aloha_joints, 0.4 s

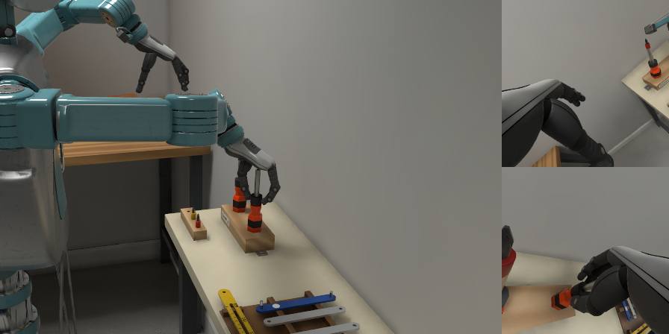R joints 97 16 -102 89 56 -94 114, 560 -106 121, 1 -1 -100, 77 -64 1, 27, tips 15 25 124, 24 69 125, 6 67 125. L joints 126 67 -97 135 78 -82 69, 420 246 292, 0 0 -100, -100 0 0, 96, tips 15 12 123, 21 -106 124, 4 -106 125. Torso joints 319. Base. Camera 91 -1351 705, 32 88 -36, 94 -33 3
[2.193, 1.170, -1.686, 2.351, 1.360, -1.436, 1.198, 1.00, 0.015, 0.012, 0.123, 0.021, -0.106, 0.124, 0.004, -0.106, 0.125, 1.689, 0.288, -1.781, 1.549, 0.975, -1.634, 1.996, 0.29, 0.015, 0.025, 0.124, 0.024, 0.069, 0.125, 0.006, 0.067, 0.125, 0.319, 0.000, 0.000, 0.000]

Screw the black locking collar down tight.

[2.190, 1.170, -1.688, 2.351, 1.355, -1.435, 1.199, 1.00, 0.015, 0.012, 0.123, 0.021, -0.106, 0.124, 0.004, -0.106, 0.125, 1.740, 0.571, -1.844, 1.745, 0.963, -0.994, 1.171, 0.31, 0.015, 0.024, 0.124, 0.024, 0.069, 0.125, 0.006, 0.069, 0.125, 0.320, 0.000, 0.000, 0.000]
